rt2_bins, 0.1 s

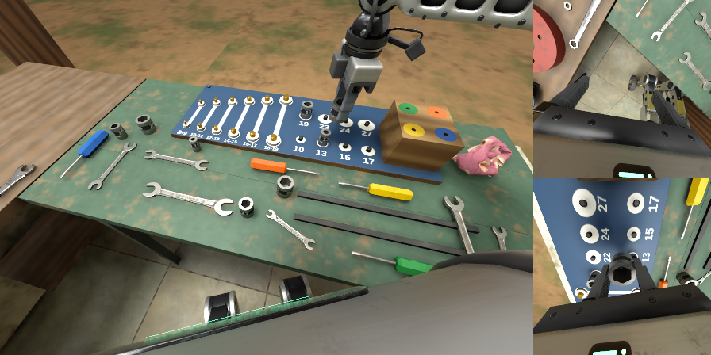R 457 -262 105, 1 1 -100, -98 21 0, 40. L 328 406 216, 0 0 -100, 0 -100 0, 110. Base. Head -12 55. Camera 111 -15 388, 56 -12 -82, -21 -98 0

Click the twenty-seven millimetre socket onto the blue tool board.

0 133 109 130 128 128 119 255 128 128 128 128 128 128 0 128 128 128 128 128
